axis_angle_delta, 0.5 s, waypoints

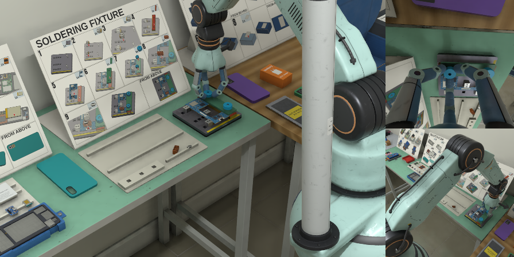R 527 -107 847, -1 0 -100, -89 46 0, 19, tips 0 -17 146, 15 9 147, -16 9 146. Base. Camera -574 972 1841, 59 -55 -59, -68 -74 1

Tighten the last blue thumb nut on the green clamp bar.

position: 0.0 0.1 0.0; rotation: 0.00 0.00 -1.00 37.4; gripper: 0.4; thumb: 0.0 0.8 -0.3; index: -1.2 -0.7 -0.6; middle: 1.2 -0.6 -0.6
base: 0.0 0.0 0.0
